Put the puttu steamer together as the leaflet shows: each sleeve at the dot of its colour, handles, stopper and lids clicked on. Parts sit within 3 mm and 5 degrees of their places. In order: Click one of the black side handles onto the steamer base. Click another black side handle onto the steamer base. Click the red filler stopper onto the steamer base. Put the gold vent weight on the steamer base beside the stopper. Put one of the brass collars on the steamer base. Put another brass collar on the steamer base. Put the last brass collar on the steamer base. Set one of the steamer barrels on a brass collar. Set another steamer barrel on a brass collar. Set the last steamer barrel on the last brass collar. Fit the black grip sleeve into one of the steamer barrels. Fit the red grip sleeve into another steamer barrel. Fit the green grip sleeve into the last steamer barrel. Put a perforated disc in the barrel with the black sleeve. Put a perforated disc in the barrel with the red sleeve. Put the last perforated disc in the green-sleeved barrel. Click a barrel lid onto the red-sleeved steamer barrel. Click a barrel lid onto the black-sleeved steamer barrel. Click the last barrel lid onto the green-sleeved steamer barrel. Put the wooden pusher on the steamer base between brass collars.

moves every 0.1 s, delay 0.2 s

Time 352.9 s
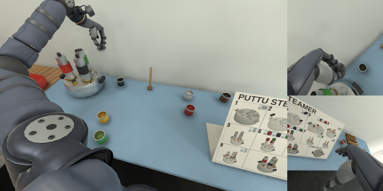C545 R641569245500600500564500577096t515488623i521606624m504606625r487607622l472604602e613552153 L439564412501600500457500410010t516466625i524441626m506442625r490457556l478459551e397550327 E540545

L449499518501489500500
L450501517500489501500
L455505516500490501500
L471512511500493501500
L487516505
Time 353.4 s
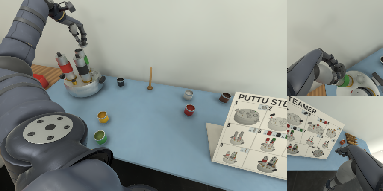C545 R641569245500600500564500577096t515488623i521606624m504606625r487607622l472604602e614552153 L411563422501600500477500403010t516466625i524441626m506442625r490457556l478459551e400552329 E540545

L495511501501499501500
hold
hold
L502500501500500500500
hold
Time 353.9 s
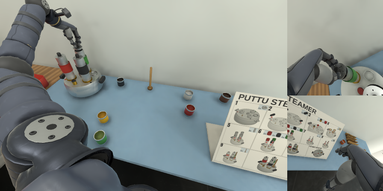C545 R641569245500600500564500577096t515488623i521606624m504606625r487607622l472604602e614552153 L402568425500600500483500401010t516466625i524441626m506442625r490457556l478459551e399552329 E540545

L500500500
hold
L500502499
L500505499
L500506499t500488496i498508497m500504499
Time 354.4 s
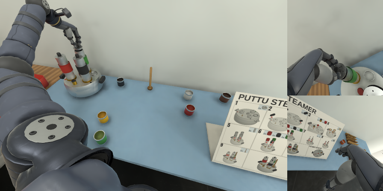C545 R641569245500600500564500577096t515488623i521606624m504606625r487607622l472604602e614552153 L402568425500600500483500401010t516466625i524441626m506442625r490457556l478459551e399552329 E540545

L500505500500500499500
L500505500
L500506499
L500506499
L500507500499500500500
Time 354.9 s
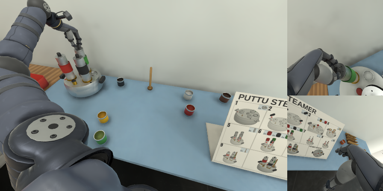C545 R641569245500600500564500577096t515488623i521606624m504606625r487607622l472604602e614552153 L402571425501600500483500401010t514467624i523441625m506442626r490457556l478459551e398551327 E540545

L500510501
L500512501
L500514501
L499502502499500500500i499506498m500507497
L500501503
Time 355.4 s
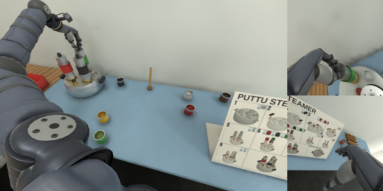C545 R641570245500600500564500577096t515488623i521606624m504606625r487607622l472604602e613552153 L402572425501600501484501401010t514466624i523441625m506442625r490457556l478459551e396550326 E540545

hold
hold
hold
hold
L500498501499500500500
